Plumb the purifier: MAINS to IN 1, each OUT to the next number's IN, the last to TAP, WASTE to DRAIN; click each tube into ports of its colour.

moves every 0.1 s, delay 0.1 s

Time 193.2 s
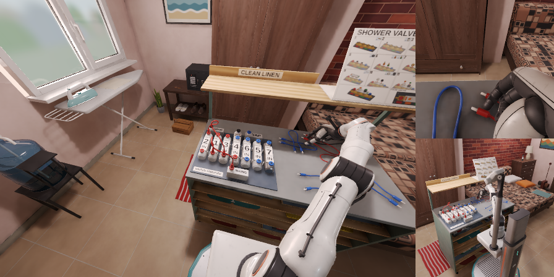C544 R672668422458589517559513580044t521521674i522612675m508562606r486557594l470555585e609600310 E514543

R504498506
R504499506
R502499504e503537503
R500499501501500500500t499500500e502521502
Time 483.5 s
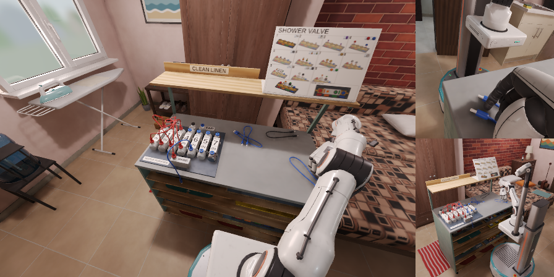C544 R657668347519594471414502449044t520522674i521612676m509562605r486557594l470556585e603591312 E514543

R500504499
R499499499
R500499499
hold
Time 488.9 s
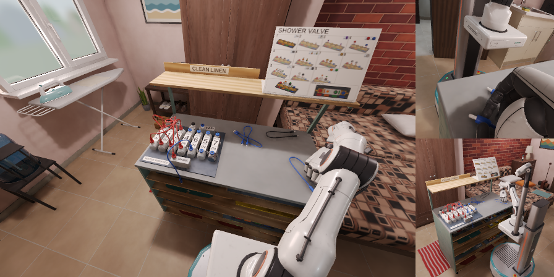C544 R652674343516594470413498450000t525550655i526581657m509561605r486557594l470556585e601587310 E514543

R499501500t500506497i501493496m500500496r500500496l501500496
R499502499t501509496i502490495m500500495r500500496
Ri502492496m500500495r500500496l501501496
R499501499t501510497i502491496m500500495r500500496l501501496
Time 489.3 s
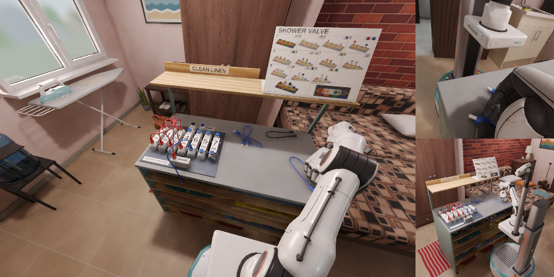C544 R652675343516594470413498450000t525550653i526579656m509562601r486557590l470556581e601587310 E514543

Rm500500496r500500496
R499502499m500500496r500501496l500501497
Rm500500496r500501496l500501497
R499502499500500500500m500500496r500501496l500501497
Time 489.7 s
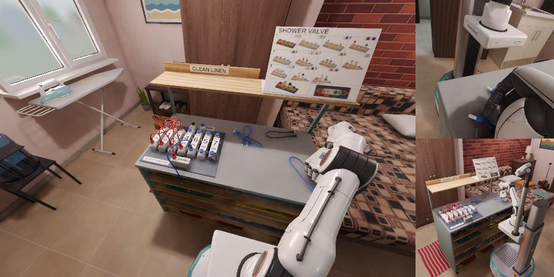C544 R652675343516594470413499450000t525551654i527579656m509562595r486558585l470558576e601587310 E514543

Rm500500496r499501496l500501497
hold
Rm500501497r499502498l500501498
hold
R499498499500500500500t500511496i501489495m500502499r500502499
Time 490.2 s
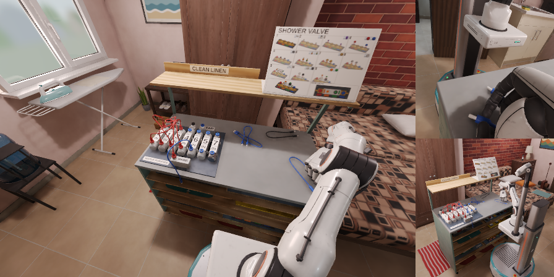C544 R652675343516594470413499450000t525551654i527580656m509562590r486559581l469559573e601587310 E514543

R499493499t502519491i503482490m500501501r500501500
R498486500t503522488i504479487m500501501
R498475500504502501500t503518491i504483490m500501499r500502498l500500499
R498466501509504503500t502515494i503486493m500501497l500501498
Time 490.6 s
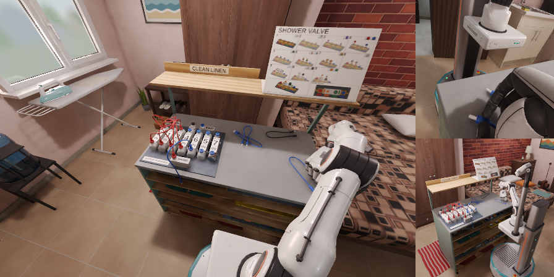C544 R652671343516594470413499450000t525552654i526579656m509564590r486560580l469559573e601584309 E514543

R497461500516507505500t502515493i503485492l500501499
R495463499521509506500t502518491i503483490m500500499
R495464498524511507500t503521489i504480488m500500501
R495467498526512508500t503523487i501478486r499500500l501499501
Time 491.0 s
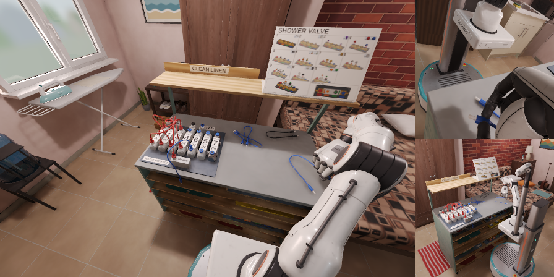C544 R650656345507600494408504461000t524552654i533578656m509565587r486562579l468560571e599568296 E514543

R495470499526511508500t505526486i498478486
R494470498527511508500t506525486i504477485
R494470498527512508500
R494470497527512508500
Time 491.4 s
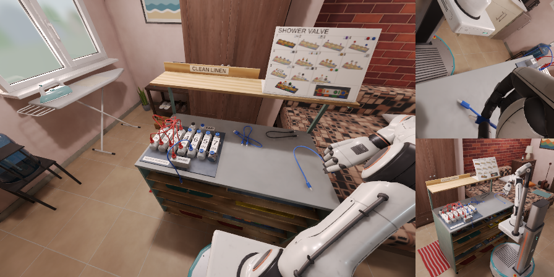C544 R647643347498595531402505479000t523552654i526579656m509565588r485562579l469559572e595556281 E514543

R494469498526511508500
R493468498526511508500
R492464498524510507500
R491459498522509506500
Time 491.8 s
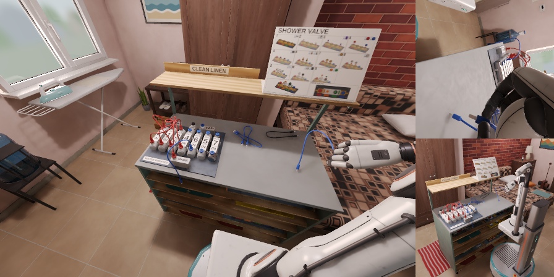C544 R645630349496579561400499495000t524552654i526578656m509565588r485562579l469559572e590550272 E514543

R489452500514506504500
R487446501
R486445502
R487449502
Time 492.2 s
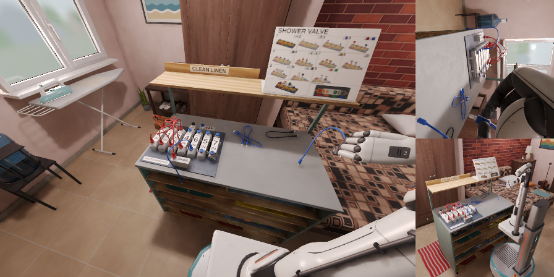C544 R641610350499564577400493504000t524552654i526578656m509565588r485562579l469559572e582544265 E514543

R489458502
R491467502501499501500
R495482501
hold
